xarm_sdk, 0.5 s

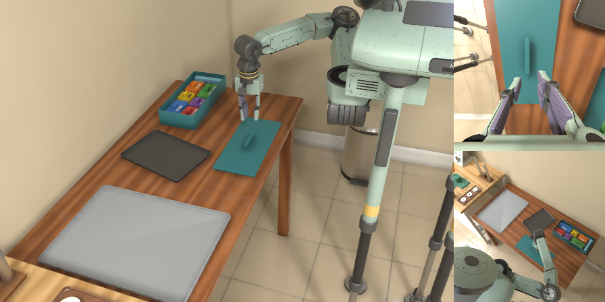R 553 -67 110, -1 -1 -100, 100 1 -1, 30. Base. Camera 96 1207 961, 32 -74 -60, -93 -36 -5
arm.set_servo_cartesian([553.1, -67.3, 110.0, -179.6, 0.7, 90.3])
arm.set_gripper_position(215)
base.move(0.0, 0.0, 0.0)

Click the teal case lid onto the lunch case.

arm.set_servo_cartesian([547.6, -32.3, 63.9, -179.7, 0.2, 90.8])
